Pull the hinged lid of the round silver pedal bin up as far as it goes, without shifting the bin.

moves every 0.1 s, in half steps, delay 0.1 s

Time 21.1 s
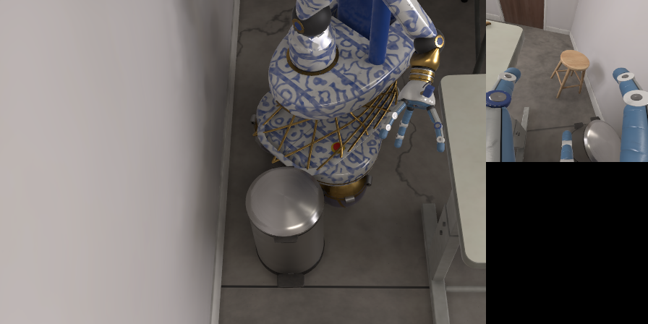C558 R567834463473545415411522540142t500418647i571541647m429541647e534751549

hold
R494504498500502498500t500506500i495497500m505497500
R484512495500506494500t500512500i490494500m510494500
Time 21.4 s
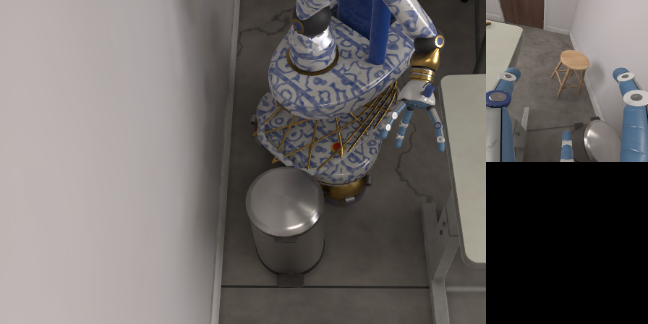C558 R567834463473545415411523540142t500418647i571541647m429541647e534751549

R469522490501512490500t500511500i490494500m510494500
R457534487501518486500t500509499i491495499m509495499
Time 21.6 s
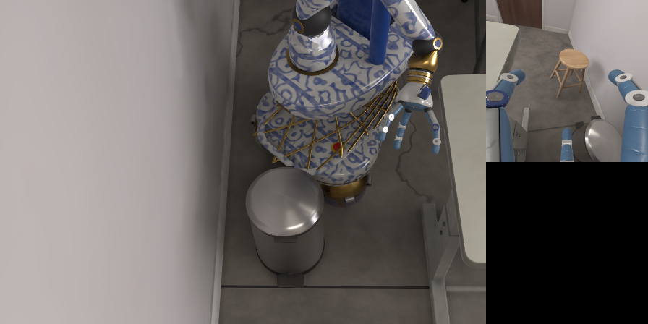C558 R564836462471546416413525543130t500427647i563536647m437536647e534751549

R445548481503524482500t500506500i491495500m509495500
R436562478503528480500t500505500i490495500m510495500
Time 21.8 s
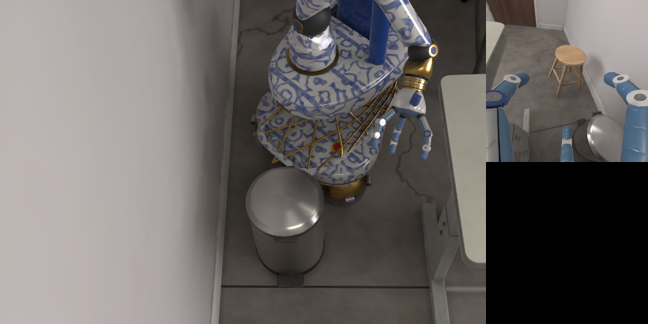C558 R559840460468548418418530549118t500432647i558533647m442533647e534752547

R434572474503530482500t500506500i490494500m510494500
R434580472501532482500t500507500i496498500m504498500
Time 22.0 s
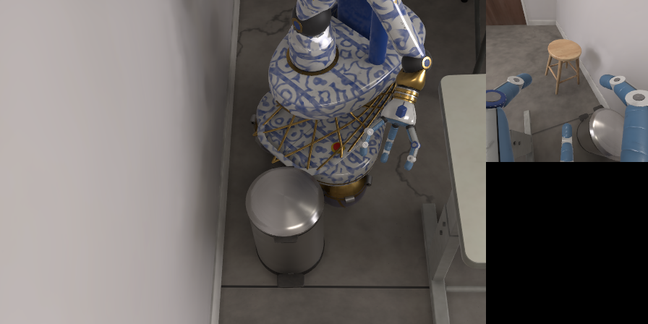C558 R552848458463551422427535558107t500435647i552530647m448530647e535753543

R436584472501532482500t500508500i496498500m504498500
R440584474501532486500t500508500i497498500m503498500
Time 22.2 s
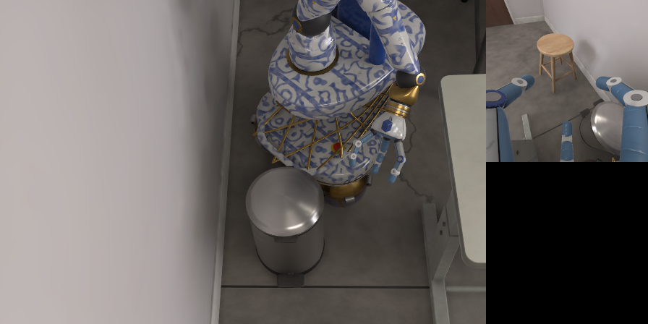C558 R545857455457554428437540567099t500440647i549528647m451528647e537757537

R444588475501532488500t500499500i494496500m506496500
R446590473499532488500t500509500i481489498m519489498
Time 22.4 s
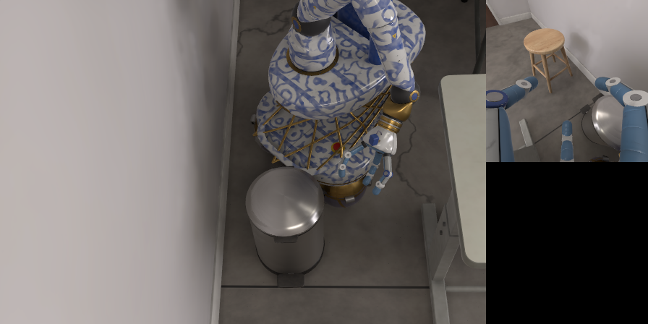C558 R538866452452557433447542574093t500445647i547527647m453527647e539761529

R446592473497532490500t500501500i500500499m500500499
R450592475497534492500t500508499i495497499m505497499
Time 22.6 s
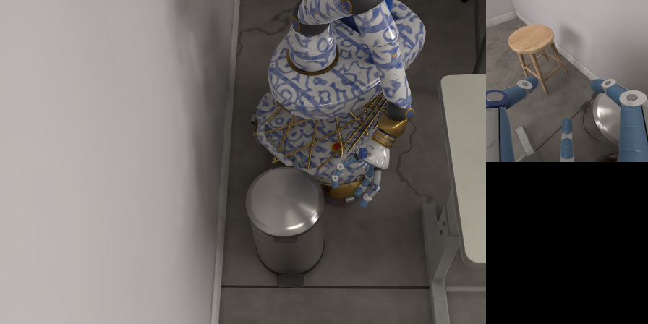C558 R532876449446559439459544579077t500447647i538522646m462522646e541767521

R452594477499534492500t500499500i509505501m491505501
R453596479500534494500
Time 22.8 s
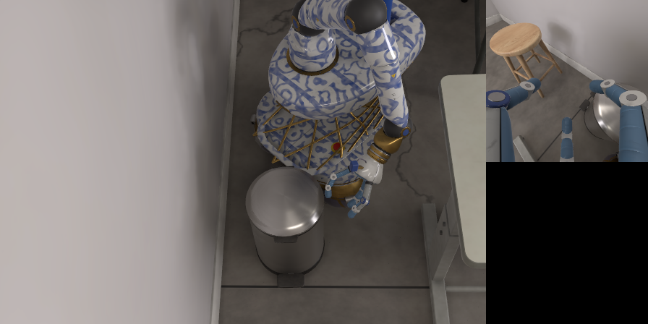C558 R527887447440560446471546584079t500449646i539523646m461523646e543775513

R451594481498534496500
R451594483498534496500
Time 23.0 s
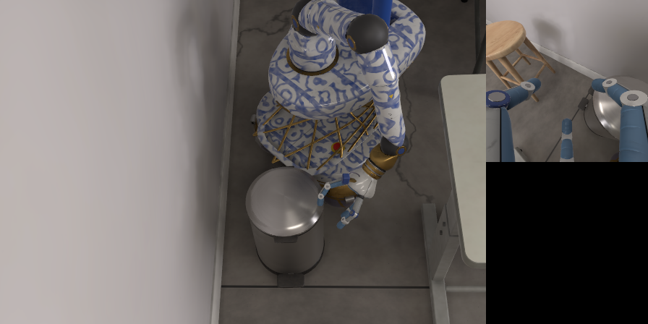C558 R521897445435561455483547587087t500448647i544525647m456525647e544784506

R451596489502530498500
R448596495504528502500
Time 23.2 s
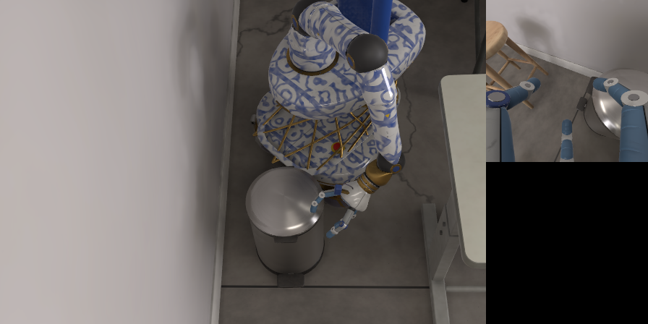C558 R516908443430561463495547588089t500447647i545526647m455526647e543794500

R450586501506524502500
R454574505506518502500
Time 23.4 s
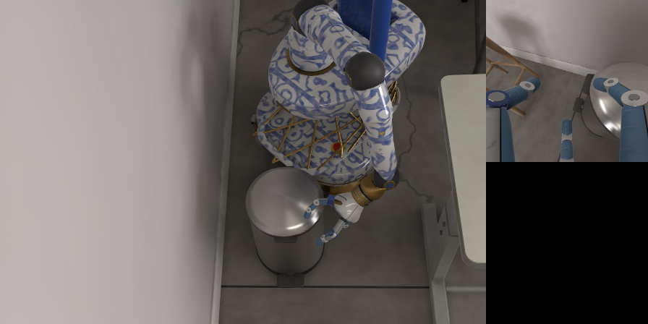C558 R510918443426561472503545589089t500447647i545526647m455526647e542804494

R462558506506512502500
R470546506506508502500
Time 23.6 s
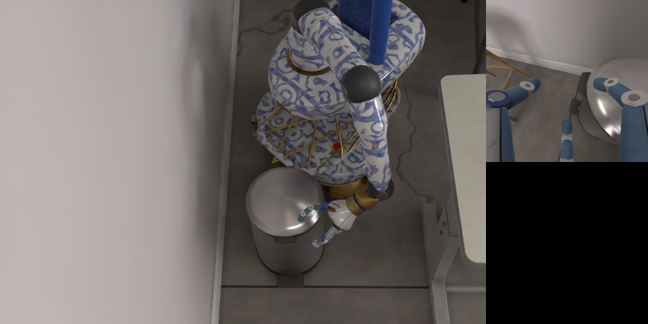C558 R505925444424561478509543590089t500447647i545526647m455526647e540812491

R478532505504506502500
R484522503504504500500
